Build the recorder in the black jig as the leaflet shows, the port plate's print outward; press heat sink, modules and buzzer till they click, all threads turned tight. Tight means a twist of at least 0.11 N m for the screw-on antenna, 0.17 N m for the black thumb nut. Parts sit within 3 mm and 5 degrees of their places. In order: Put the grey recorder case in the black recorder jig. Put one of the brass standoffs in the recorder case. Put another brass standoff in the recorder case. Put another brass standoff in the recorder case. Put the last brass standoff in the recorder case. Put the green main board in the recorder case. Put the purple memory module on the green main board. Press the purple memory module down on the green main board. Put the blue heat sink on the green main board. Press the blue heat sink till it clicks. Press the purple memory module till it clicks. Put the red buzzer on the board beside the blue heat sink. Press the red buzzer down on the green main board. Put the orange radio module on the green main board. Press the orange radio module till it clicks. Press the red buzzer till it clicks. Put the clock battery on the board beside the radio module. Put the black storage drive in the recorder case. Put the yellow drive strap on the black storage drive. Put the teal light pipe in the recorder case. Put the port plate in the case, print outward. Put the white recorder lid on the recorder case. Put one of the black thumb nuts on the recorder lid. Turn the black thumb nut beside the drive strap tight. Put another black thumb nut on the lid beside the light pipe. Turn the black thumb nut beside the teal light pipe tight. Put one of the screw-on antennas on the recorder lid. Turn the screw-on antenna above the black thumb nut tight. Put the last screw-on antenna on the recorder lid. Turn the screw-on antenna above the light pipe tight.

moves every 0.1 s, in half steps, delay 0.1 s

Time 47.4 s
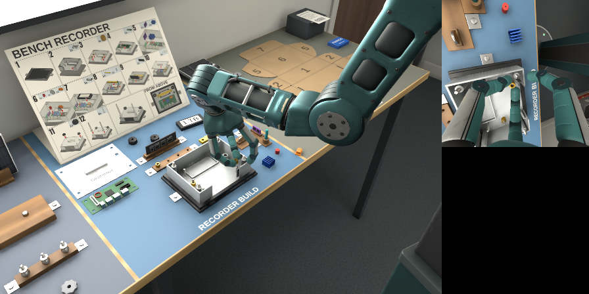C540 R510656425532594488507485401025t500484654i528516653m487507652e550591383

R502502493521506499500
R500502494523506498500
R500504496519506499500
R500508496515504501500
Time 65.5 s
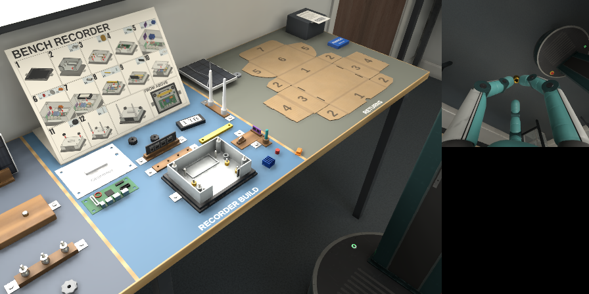C540 R615644300500600500556500583035t500488653i514508652m457525652e630590380

R477494519498506500500
R455490536498512498500
R438484553496516498500
R421480569494522498500
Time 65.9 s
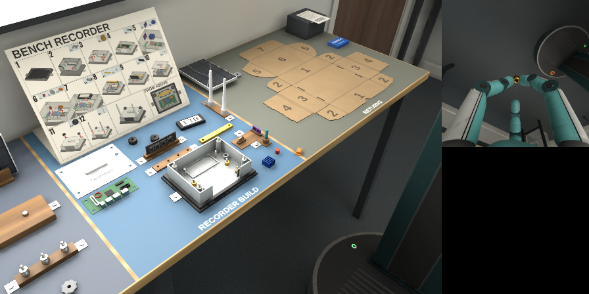C540 R611643303500600499559501581035t500488653i514508652m457525652e630591384

R413478578494524500500
R407476582496526498500
R407476580496526498500
R407476580496526498500
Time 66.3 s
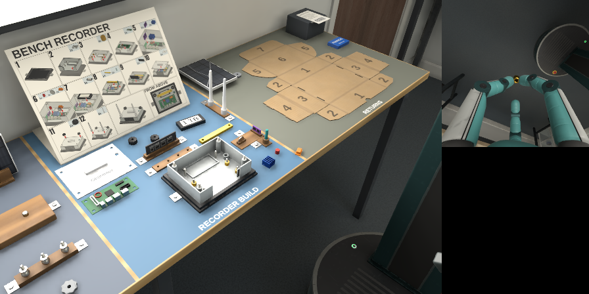C540 R593638318501600494571503570035t500488653i514508652m457525652e628593394

R407476580494526498500
R405476580494526498500
R407476582496526498500
R407476580496526496500
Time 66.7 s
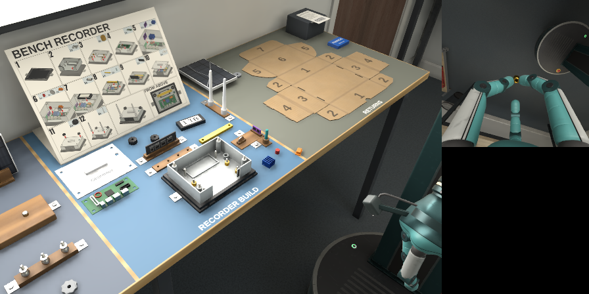C540 R574634335502599490583504555035t500488653i514508652m457525652e628594400

R405474580496526496500
R405476580496526496500
R405476580496526496500
R407476580496524496500
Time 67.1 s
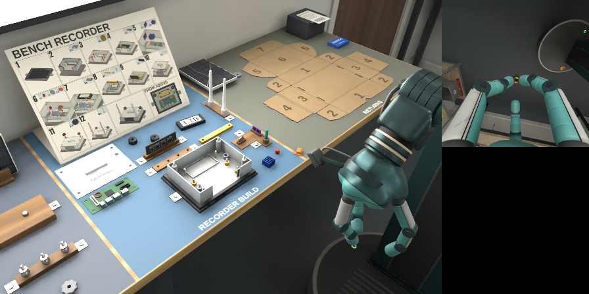C540 R555628351503599485592503539035t500488653i514508652m457525652e622594400

R407474582496524496500
R407476582496526496500
R405476580496526494500
R407476578496526494500
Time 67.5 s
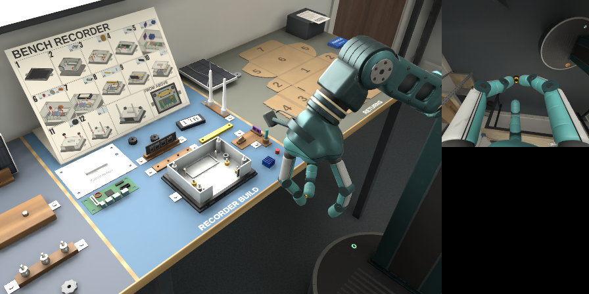C540 R536623368503598481598501522035t500488653i514508652m457525652e610591400

R405474580496526494500
R407476582496526494500
R407476580496524494500
R407476580496524494500
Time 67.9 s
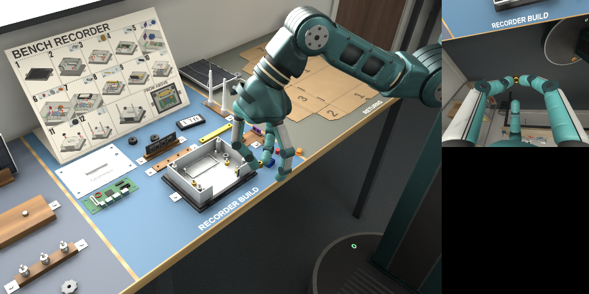C540 R517618384505597477600496504035t500488653i514508652m457525652e593585404

R409474578496524494500
R415476574496524494500
R428480561498520496500
R450486544500514498500
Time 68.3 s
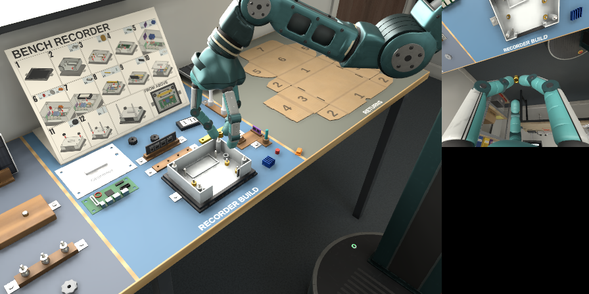C540 R498614400505596472599491487035t500488653i514508652m457525652e576573410

R469492527500508498500
R487496513
R496498504500502500500
hold
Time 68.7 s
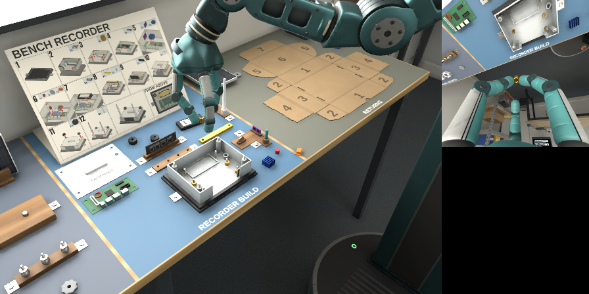C540 R490611407505596471597489481035t500488653i514508652m457525652e569566413

hold
R500502498
R500510498e500512500
R500522498e500526500
R500536500e500538500
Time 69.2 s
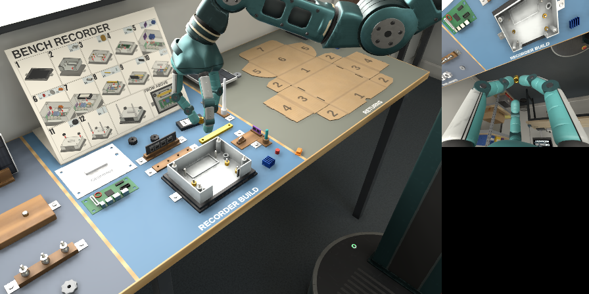C540 R490612407505596471597489480035t500488653i514508652m457525652e569567413

R500544500e502544500
R500554500e502548500
R500558500e502550500
R500554500e502548500
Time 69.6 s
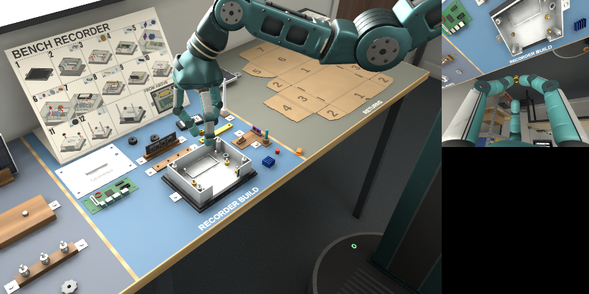C540 R490621407505596471597489480035t500488653i514508652m457525652e569575413

R500548500e502546500
R500542500e500544500
R500542500e500546500
R500544500e502548500
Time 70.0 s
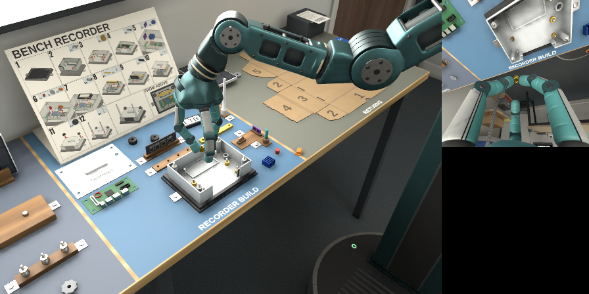C540 R490632407505596471597489480035t500488653i514508652m457525652e570585413

R500546500e502548500
R500548500e502548500
R500548500e502548500
R500546500e502548500
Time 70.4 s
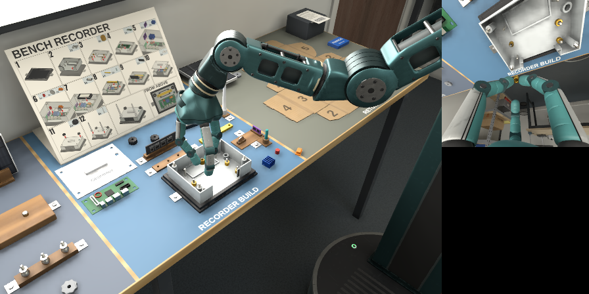C540 R490641407505596471597489480035t500488653i514508652m457525652e569595413

R500546500e502548500
R500546500e502548500
R500542500e500546500
R500532500e500544500
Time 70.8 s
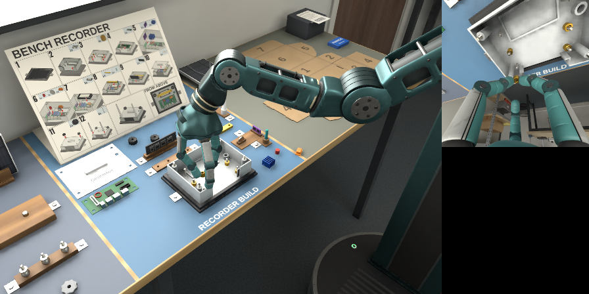C540 R490651407505596471597489480035t500488653i514508652m457525652e569604413

R500520500e500530500
hold
hold
R502502498500500502500
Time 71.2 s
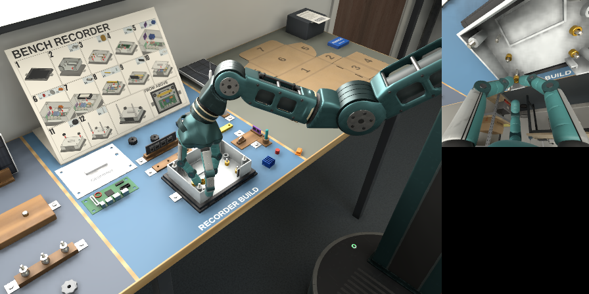C540 R490656407505596471597489480035t500488653i514508652m457525652e569611413

R502506498500502502500
R502508496500502502500
R502510496500502502500
R502512496
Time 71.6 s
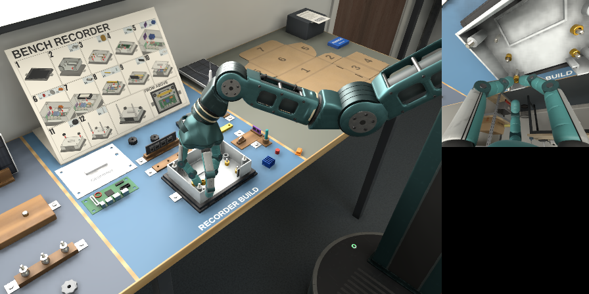C540 R490656406504596471597490479035t500488653i514508652m457525652e570611413

R502512498
R502510498
hold
R500504498
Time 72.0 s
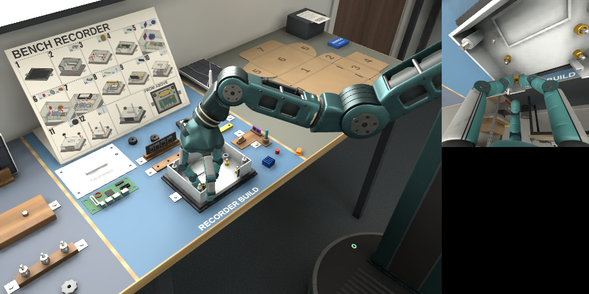C540 R491659406503596471597491479035t500488653i514508652m457525652e571612413

R500504498
hold
hold
hold
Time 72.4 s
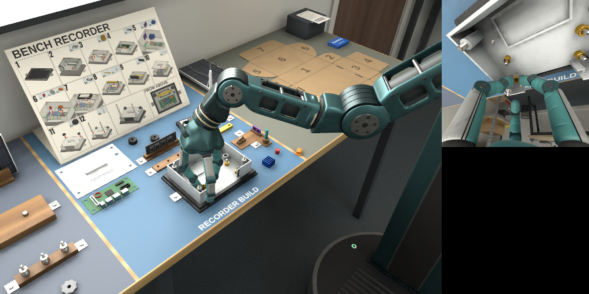C540 R491659406503596471597491479035t500488653i514508652m457525652e571613413

hold
hold
hold
hold
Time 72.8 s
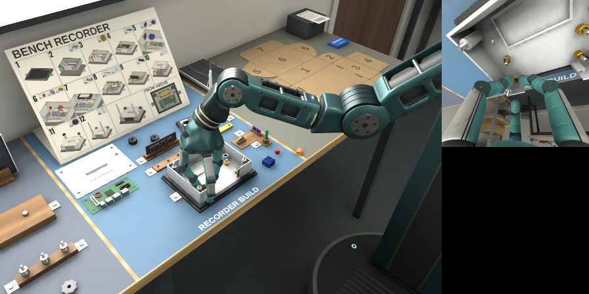C540 R491659406503596471597491479035t500488653i514508652m457525652e571613413

hold
Rt500498500i502501500
hold
Rt500498500
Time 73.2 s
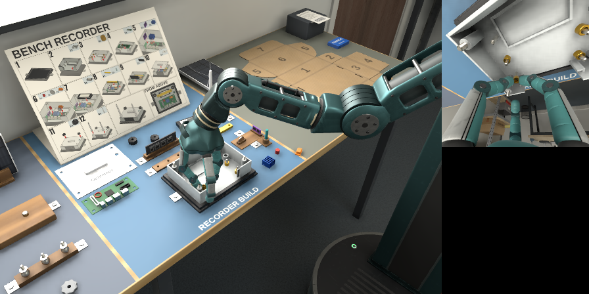C540 R491659406503596471597491479036t500488653i514508652m457525652e571613413

Rt500498500i502501500
hold
Rt500498500
Rt500499500i502501500
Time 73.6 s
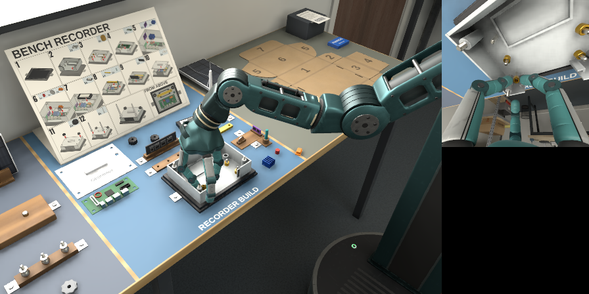C540 R491659405503596471597491479039t500485653i516509652m457525652e571613412

hold
Ri502501500
Ri502501500
Ri502501500
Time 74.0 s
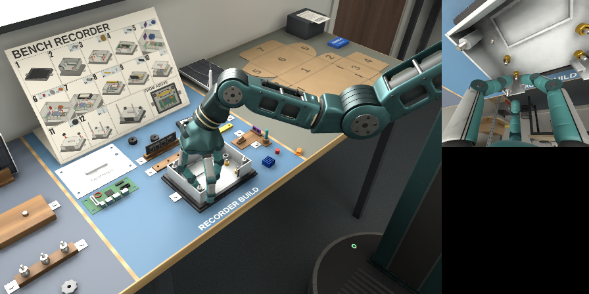C540 R491659405503596471597491479041t500484653i518511652m457525652e571613412

hold
hold
R500494500
R500484500
R500466500
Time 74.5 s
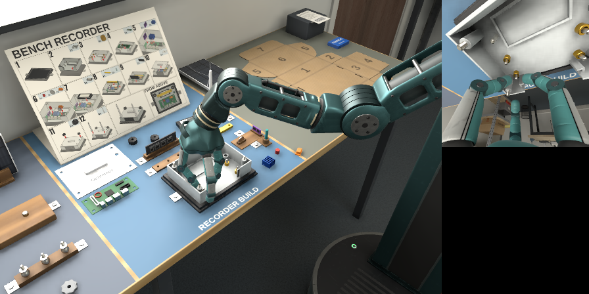C540 R491659405503596471597491479043t500484653i520512652m457525652e571613413

R500452500
R500444500
R500444500
R500456500
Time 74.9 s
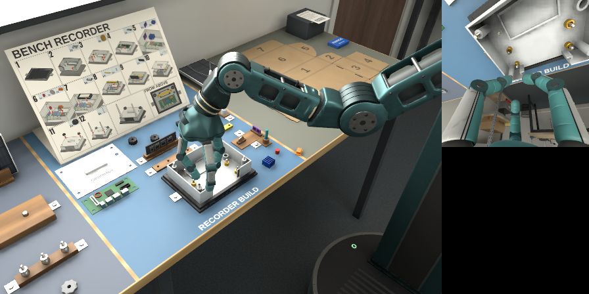C540 R491649405503596471597491479043t500484653i520512652m457525652e570611413

R500470500
R500486500500500500500
hold
hold
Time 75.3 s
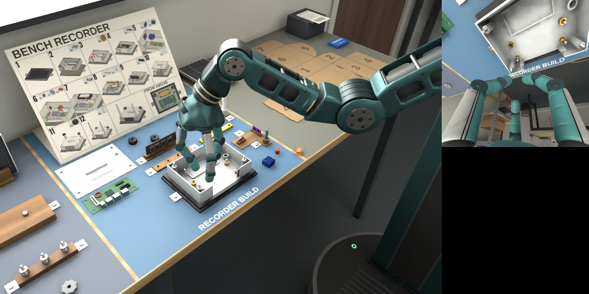C540 R491643405503596471597491479043t500484653i520512652m457525652e568609413

hold
Rt500492500m513493501
Rm512493502
Rm512493501
Rm513493499
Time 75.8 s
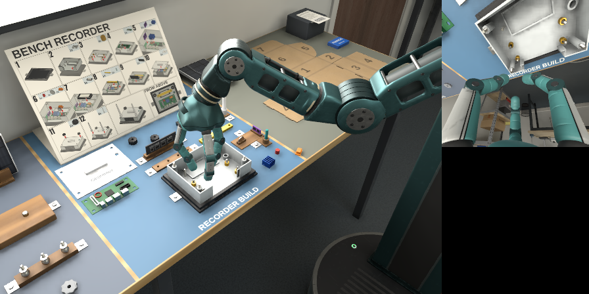C540 R491644405503596471597491479040t500477653i520512652m467519654e568609413

Rm512493499
hold
hold
hold
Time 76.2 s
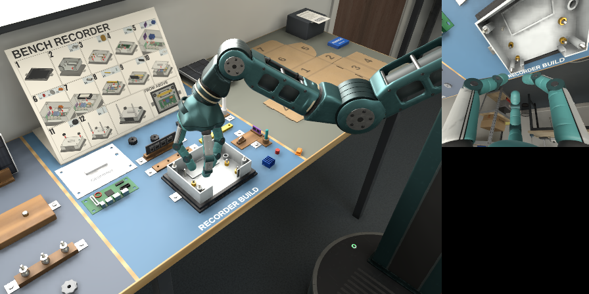C540 R491644405503596471597491479031t500476653i520512652m479512653e568609413

hold
B503500500
B512500500
B526500500
B539500500
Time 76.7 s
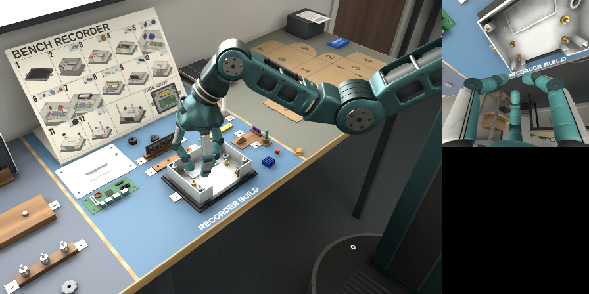C540 R489643404502596471597491479030t500476653i520512652m480512653e567609412

B551500500
B559500500
B565500500
B566500501
